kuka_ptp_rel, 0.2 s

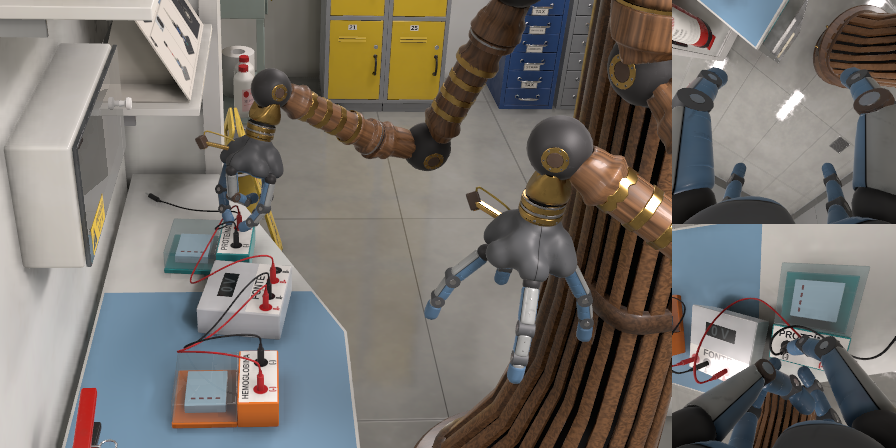R joints 54 18 -56 114 27 -103 157, 655 -234 111, 30 22 -93, -75 -55 -37, 0, tips 0 34 122, 19 0 178, 0 45 179, -20 0 179. L joints -76 -63 102 144 82 -113 106, 372 456 317, 9 -5 -99, -31 -95 2, 195, tips 0 110 179, 110 0 179, 0 -110 179, -110 0 179. Torso joints 485. Base. Camera 911 1438 1127, -23 -82 -52, -97 25 3

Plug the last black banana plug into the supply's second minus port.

R: PTP_REL {A1 1.61, A2 3.07, A3 1.24, A4 0.99, A5 3.55, A6 -2.68, A7 -0.65}
L: PTP_REL {A1 -0.07, A2 -0.04, A3 0.06, A4 0.01, A5 0.07, A6 -0.02, A7 0.09}
